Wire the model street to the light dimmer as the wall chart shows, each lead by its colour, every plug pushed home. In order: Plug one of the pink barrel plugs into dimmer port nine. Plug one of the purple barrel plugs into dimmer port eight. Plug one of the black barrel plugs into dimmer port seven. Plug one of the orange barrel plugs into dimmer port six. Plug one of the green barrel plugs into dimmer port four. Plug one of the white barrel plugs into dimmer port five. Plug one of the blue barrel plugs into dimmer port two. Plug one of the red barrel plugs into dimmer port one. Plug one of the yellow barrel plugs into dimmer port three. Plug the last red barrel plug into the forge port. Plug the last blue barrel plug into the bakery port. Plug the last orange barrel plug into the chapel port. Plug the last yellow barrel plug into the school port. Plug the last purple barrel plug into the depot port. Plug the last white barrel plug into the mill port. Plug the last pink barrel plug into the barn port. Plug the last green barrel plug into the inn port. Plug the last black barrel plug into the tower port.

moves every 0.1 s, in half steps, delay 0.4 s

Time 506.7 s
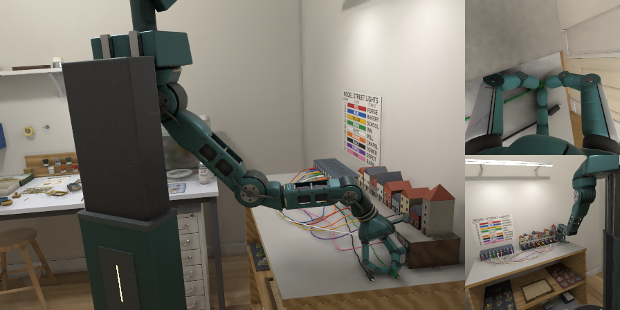C514 R597641475523581446437470429014t500484636i513508636m487508636e508587504

Ri496498500
R502508501t500504500i496497500m504498501
Rt500499500i499500499m500500501
Rt500503497i495497496m504498497
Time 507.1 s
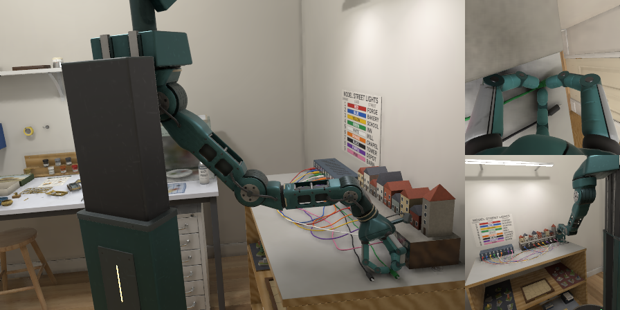C514 R597641475523581446437470428014t500485636i513508636m487508636e508587504

hold
Ri497498498
Ri497498499m504498498
Rt500503498i498499499m504497497
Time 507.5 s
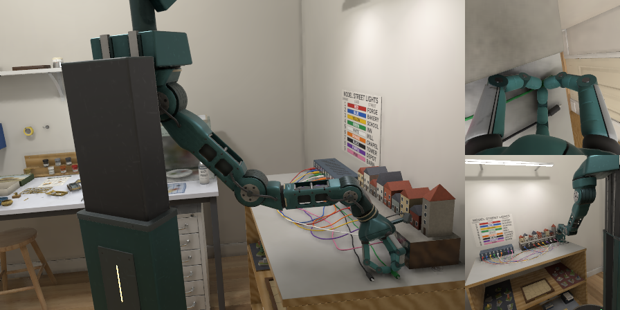C514 R598641475523581446437470428007t500489637i510506637m489506636e508587504

Rt500504498i497498499m505497497
R500504500t500505497i497498498m506497496
R500490500
R499472502t500506496i496498497m508496495
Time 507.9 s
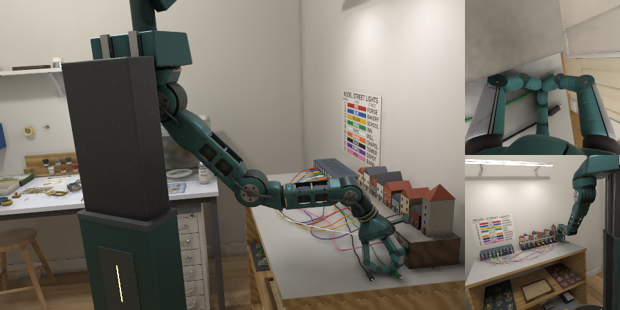C514 R598642475523581446437470428003t500489636i506504634m490506635e508587504

R494452501500498497500i495497496m508495494
R482444504500492497500t500506496
R457452507498478499500t500507496i494497496m509495494
R434470515498466499500t500508495i493496495m510494493
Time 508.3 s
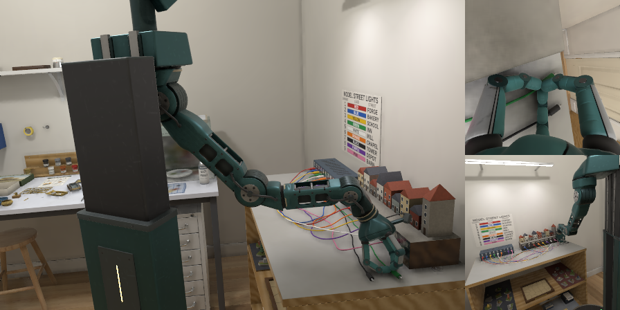C514 R597642475523581446437470428002t500490636i505503633m490506635e508587504

R420484522498458499500t500509494i492496494m511494491
R420490530498456499500i491495494m512493491
R429492544497454500500t500510493i491495493m512493490
R439494557499456502500
